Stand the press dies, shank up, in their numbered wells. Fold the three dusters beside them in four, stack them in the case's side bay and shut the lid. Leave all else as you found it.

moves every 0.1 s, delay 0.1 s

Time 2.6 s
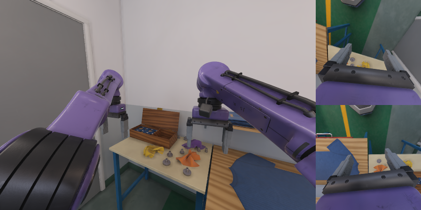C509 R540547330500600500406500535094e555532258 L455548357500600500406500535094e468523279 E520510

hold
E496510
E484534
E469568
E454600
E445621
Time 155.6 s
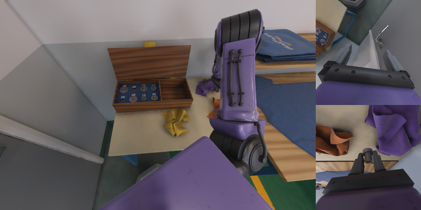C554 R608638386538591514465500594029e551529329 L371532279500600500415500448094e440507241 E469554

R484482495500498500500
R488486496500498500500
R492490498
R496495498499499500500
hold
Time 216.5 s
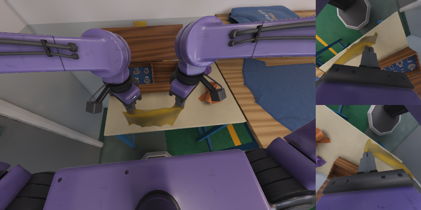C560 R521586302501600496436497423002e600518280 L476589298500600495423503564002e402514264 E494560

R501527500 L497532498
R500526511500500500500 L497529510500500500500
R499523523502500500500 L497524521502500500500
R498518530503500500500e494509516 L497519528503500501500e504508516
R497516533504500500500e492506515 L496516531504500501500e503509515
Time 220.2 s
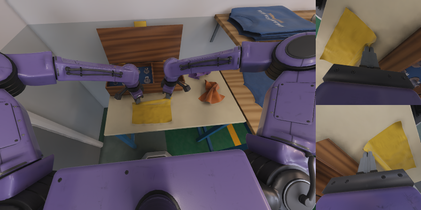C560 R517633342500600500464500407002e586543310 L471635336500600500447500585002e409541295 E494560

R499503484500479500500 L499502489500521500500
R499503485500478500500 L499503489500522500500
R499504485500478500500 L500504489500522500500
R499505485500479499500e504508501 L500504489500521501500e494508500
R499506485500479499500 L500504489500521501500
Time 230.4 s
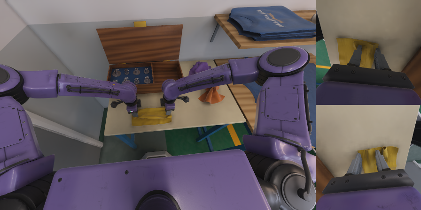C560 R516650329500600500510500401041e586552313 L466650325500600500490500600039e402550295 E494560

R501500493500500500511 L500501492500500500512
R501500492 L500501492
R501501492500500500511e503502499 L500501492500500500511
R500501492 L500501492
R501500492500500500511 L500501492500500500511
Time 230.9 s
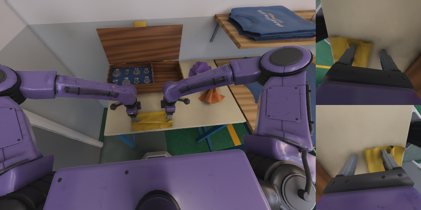C560 R516650325500600500510500401073e587551312 L467650322500600500490500600072e402549294 E494560

R501500493 L500501492
R501501493500500500510 L499501493500500500511
R500501493 L499501493
R501500493 L500501493
L500501495
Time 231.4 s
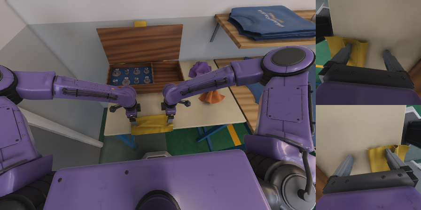C560 R516650322500600500510500401094e588551312 L467650319500600499490501600094e401548293 E494560

hold
hold
hold
hold
R499499502504500500494 L500499502505500501492e500500500
R499497505508500500480 L500497504509500501478
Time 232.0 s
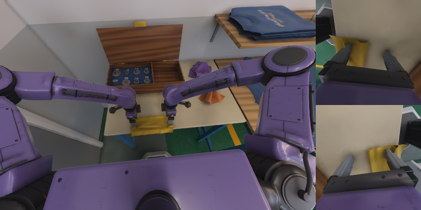C560 R517650321500600500510500400093e588551312 L467650317500600500490501600090e401548293 E494560

R499496508511500501500 L500497507511500501500
R499497510510500501485 L499497510510500501485
R499498510509500501500 L499498511509500501500
R499499511507500501485e500500500 L499499511508500501485
R499500510506500501500e500501500 L499500510506500500500
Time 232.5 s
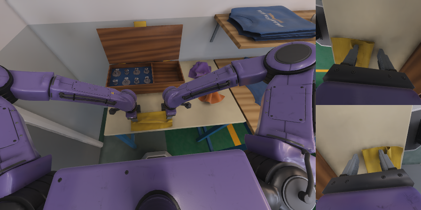C560 R516649325499599514510514402046e587548311 L466649321499599514490486599044e401546293 E494560

R499500510504500500490e500503501 L499500510504500500487
R499501509503500500487 L499501510
R499501509501500500500 L499502509
R499502506 L500502506
R500501503499500500500 L500501503
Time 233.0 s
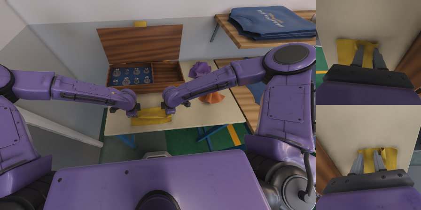C560 R516649329498598519510519402031e587549312 L466649325498598519490481598029e402546293 E494560

R500502501495500499500 L500502501495500500500
R500503501489500499500 L500503501489500499500
R500504501484500498500 L500504501484500499500
R500504500482500498500 L500504501482500498500
R500503500487500499500 L500503500487500498500
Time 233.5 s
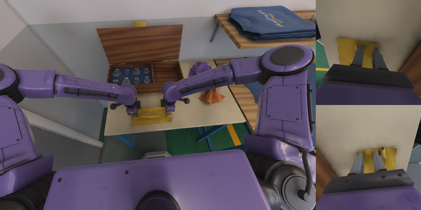C560 R516650329500600505510505401031e586550313 L466650325499600505490495599029e402548294 E494560

R500502500
hold
hold
hold
R500501498500500500509 L500502498500500500509
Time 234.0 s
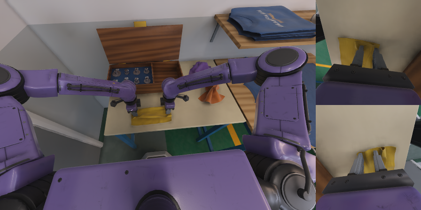C560 R516650329500600496510496401031e585552313 L466650325501600496490504599029e403550295 E494560

R500502495501500500519 L501502495501500500519e497502499
R500502494 L501502493
R501502493501500500510 L500502493501500501510
R501502493 L500502493
R501502493 L500502494
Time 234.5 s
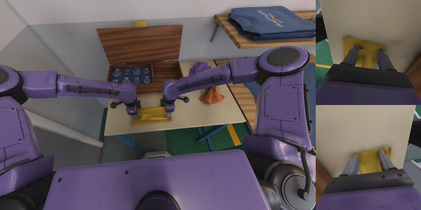C560 R516650327500600498510498401060e586552313 L466650323500600498490502599058e402550295 E494560

hold
R501502497500500500500 L500501497
hold
hold
hold
R501502497500500500510e503504500 L501502497501500499510
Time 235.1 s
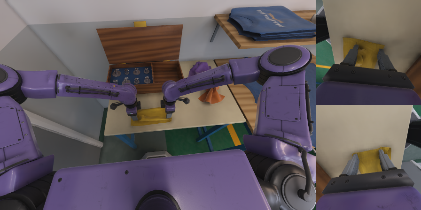C560 R516650326500600498510498401060e586551313 L466650322500600498490502599058e402549294 E494560

R501502494501500500520 L501502495501500499520
R501502493 L501502493
R501502493500500500509 L500502493500500500509
R501502493 L500502493
R501502493500500500505 L500502494500500500506
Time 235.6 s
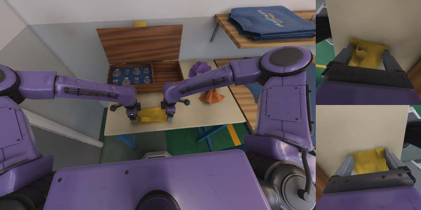C560 R516650324500600499510499401089e587551313 L467650320500600499490501600087e402549294 E494560

R501502494 L501502494
R501502495 L500502495
hold
L500501498
hold
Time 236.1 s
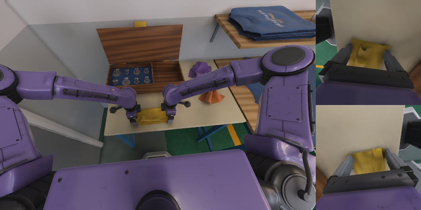C560 R517650322500600500510500401094e587551312 L467650318500600500490500600093e402548294 E494560

hold
hold
R500496499 L500497500
R500491499499501500497 L500492500499500500497
R501486500499504500500 L500487501
R502484500500509500496 L499486502500502500495
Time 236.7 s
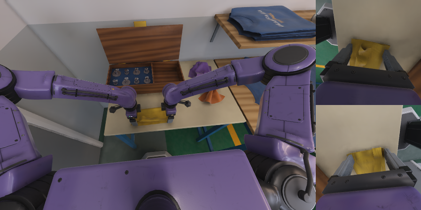C560 R517648321500600499509499400091e587550312 L467649317500600499490501600090e402547293 E494560

R503486501500514500500 L499489502500504500500
R503491500500518500496e503493496 L499494502500505500494
R503494501500520500500e501495497 L500496503500505500500
R503495501500521500495e501494497 L500497503500505500494
R503495501500521500500e500492496 L500497503500505500500e497503500
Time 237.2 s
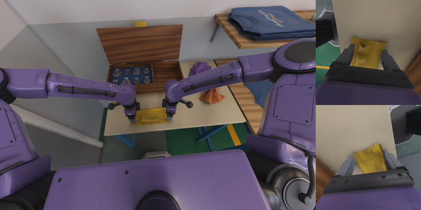C560 R518644322500600499485499401078e589546310 L467645318500600499496501600073e401545292 E494560

R504495501500521500495e500492496 L499497502500505500494
R504495501500520499500e501491496 L499497502501505500500
R503495501500520500496e500492496 L499498503501505500493
R503495500500521500500e500492496 L500498503500505500500
R504495501500521500495e500492496 L500498503500505500494
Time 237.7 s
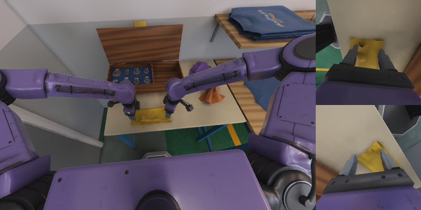C560 R519641322500600499454499411069e589542308 L466643320500600500504500600060e400546291 E494560

R504495501500521499500e500491496 L500497503500505500500
R503495501500520500495 L499497503500505500494
R503495501500520500500 L499497503500505500500
R504495501500521500496 L499497502500505500494
R504495501500521500500 L500497502500505500500
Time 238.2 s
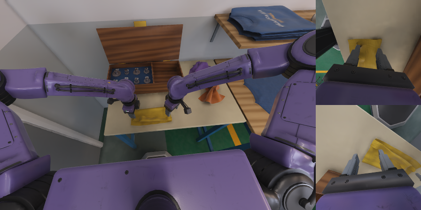C560 R521639323500600500428499431055e589538306 L466642321500600499512501599042e399546291 E494560

R504495501500521500495e500492496 L500497503500505500494
R503495501500520500500e500493496 L499497503500505500500
R503495501500520499497e499492496 L499498503500505500496
R503495500500519499500 L499498503501505500500
R503496500500517499500 L500498503501505500500
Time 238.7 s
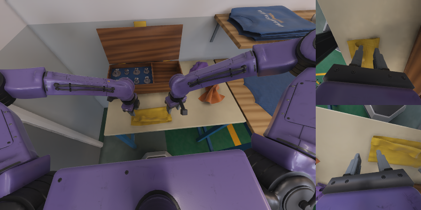C560 R523637323500600500409500458047e589534304 L466641322500600499520501598032e399547291 E494560

R502497500500513500500 L500498502
R502498500500508500500 L500499501500502500500
R501499500500504500500
L500499500500500500497
R500500500 L500500500500500500497
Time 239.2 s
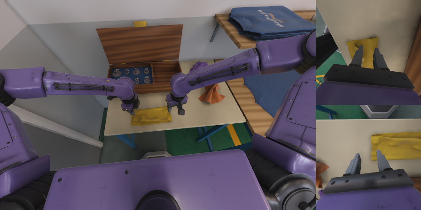C560 R523635323500600500404500473047e588531302 L466640323500600500524500597032e398547291 E494560

hold
L500500500
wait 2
L501502501500498500500
L504504501499494500494
L507508503499489500500
L511511504499485500496
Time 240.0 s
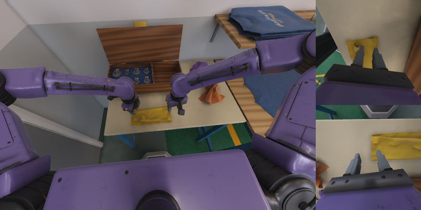C560 R524635323500600500404500473047e588531302 L466641323500600500522500598023e399547291 E494560

L512513505499482500500e515505511
L513513505499481500497e515506511
L511513504499484500500
L508512503499488500500
L504511501499493500500
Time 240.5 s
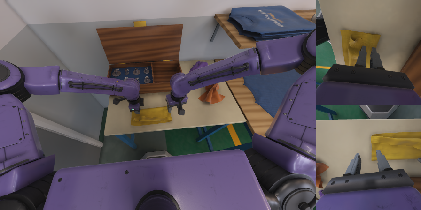C560 R523635323500600500404500473047e588531302 L471646325500600498496502600016e406548296 E494560

L502509500
L500506500
L500504500500500500509
L500502498
L501501496499500500510
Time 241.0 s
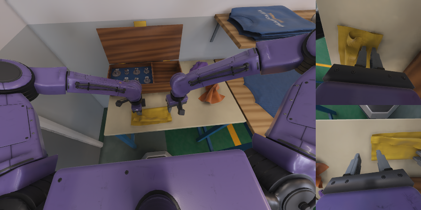C560 R523635323500600500404500473047e588531302 L472650326500600497490503599020e408550298 E494560

L500500495496500499500
L500499495492500499507
L500498495489501499500
L501498495488501499511
L501498494489500499500
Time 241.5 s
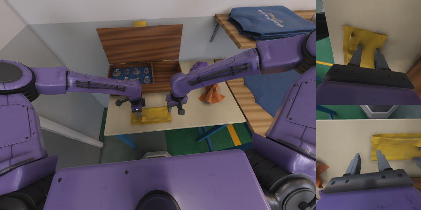C560 R524635323500600500404500473047e588531302 L473650324501599489490511599037e408551298 E494560

L501498494492500499512
L500500492497500500500
L500502492502500500513
L501503490508500501500e494495496
L501505490511500501512e496494496
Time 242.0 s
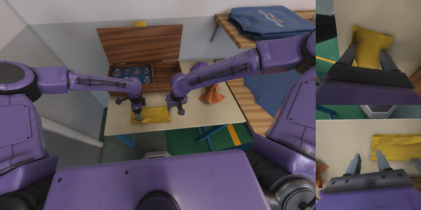C560 R523635323500600500404500473047e588531302 L473648321502598482490519598073e408551298 E494560

L501505490510500501500e498492497
L500505491508500501509
L500503491506500501500
L501503492504500500500
hold
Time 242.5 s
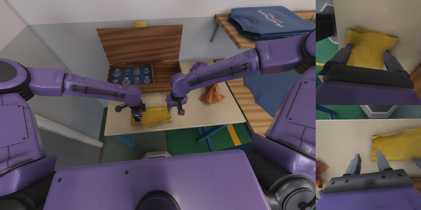C560 R523636323500600500404500473047e588531303 L473650317500600497490503599094e407548297 E494560

hold
hold
hold
R496505499500503500495 L500497500
R491511498500506500487 L499492500
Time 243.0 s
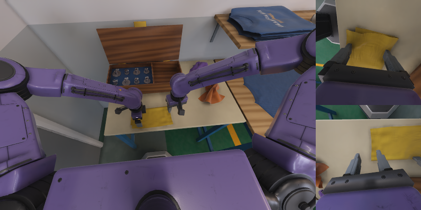C560 R523636323500600500404500473047e588531302 L473650316501600498490502599094e407547297 E494560

R483521496500511500500e477506513 L498485500
R478527495500514500500e470509516 L494479499500500500491
R481525495500511501500 L484474499500498500500
R488517496500507501500 L471472499500496500490
R495509498 L461473499500495501500e465489469
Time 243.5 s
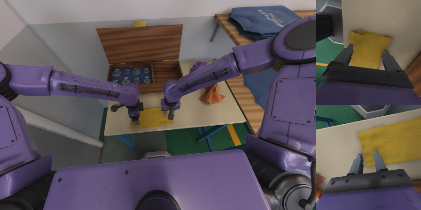C560 R516645321500600499401500489034e578533307 L470642316501600498488502599075e404543293 E494560

R498505499 L457474499500494501491e462493465
R499504500 L455475499501494501500
R499504500 L454476499500494501490
R499504500 L454476499500494501500
R500504500 L456477499500494501494e470505459
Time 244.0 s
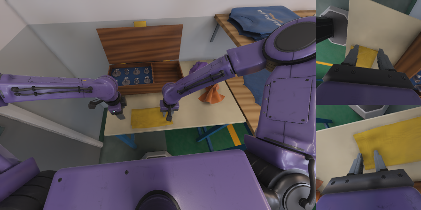C560 R515648321500600500400499490034e575535309 L450630316500600499480501598056e388540277 E494560

R500503500 L462480499500495500500
R500503500 L470484499500496500500
R500503500 L482490499
R501505500
R501505500
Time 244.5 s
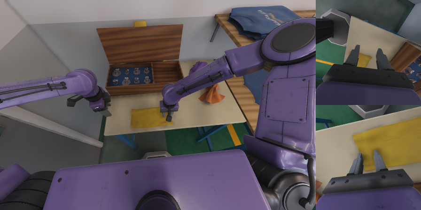C560 R515649321500600499400500490034e575536310 L437623315501600500473500596050e377542261 E494560

R501504500 L500500501500500501500
R500502500500500500497
hold
hold
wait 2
R500501500500500500491
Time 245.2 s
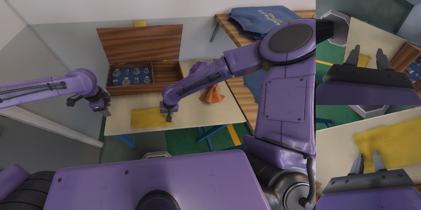C560 R515650321500600500400500490031e574536310 L436622315500600500473500596050e377542261 E494560

hold
hold
hold
R500501500500500500492
hold
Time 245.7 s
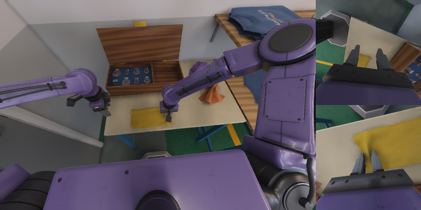C560 R515650321500600500400500490014e574536310 L436622315500600500473500596050e377542262 E494560

hold
hold
R500501500500500500494
hold
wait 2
R500502500500500500495
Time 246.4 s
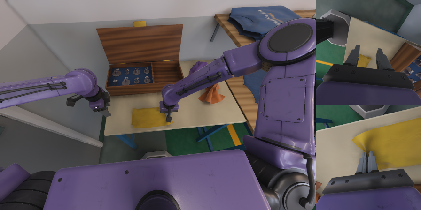C560 R515650321500600500400500490007e574536310 L436622315500600500473500596050e377542261 E494560

hold
hold
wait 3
R499498500
R497494500
R493488500
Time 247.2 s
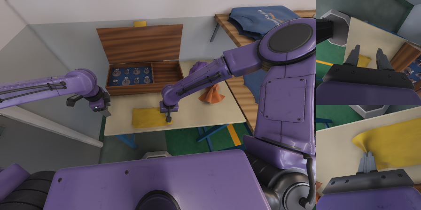C560 R515650321500600500400500491002e573536310 L436622315500600500473500596050e377542261 E494560

R490482499
R489480498 L500500499
R490481499e502493496
R493485499
R495490500
